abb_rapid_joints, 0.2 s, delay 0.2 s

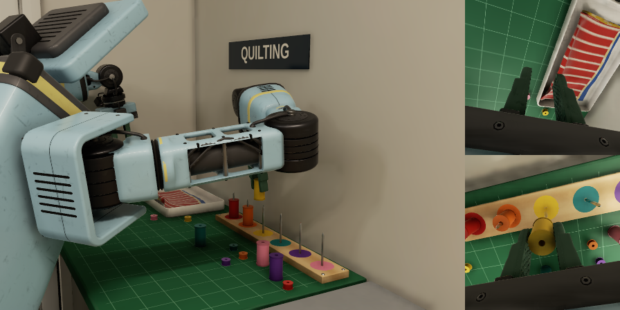R joints 134 53 -88 95 89 -98 78, 571 -335 139, 11 -9 -99, -60 -80 0, 27. L joints 142 21 -95 61 -79 89 -82, 672 149 194, 15 -9 -99, 83 -53 17, 28. Torso joints 280. Base. Camera -527 -767 418, 90 41 -17, 42 -91 0
T_ROB_R: MoveAbsJ [134.4,53.0,-88.1,94.9,88.6,-97.6,78.2], vmax, fine, tool0;
T_ROB_R: g_MoveTo 27.3;
T_ROB_L: MoveAbsJ [141.6,21.0,-94.5,61.3,-78.6,89.0,-82.3], vmax, fine, tool0;
T_ROB_L: g_MoveTo 27.7;
Set_torso [280.5];
Set_base [0.0,0.0,0.0];

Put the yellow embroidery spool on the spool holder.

T_ROB_R: MoveAbsJ [134.2,54.0,-89.2,94.4,88.1,-96.3,76.7], vmax, fine, tool0;
T_ROB_R: g_MoveTo 24.5;
T_ROB_L: MoveAbsJ [141.9,21.0,-94.4,61.2,-78.5,89.2,-82.3], vmax, fine, tool0;
Set_torso [279.1];
Set_base [0.1,0.0,0.0];
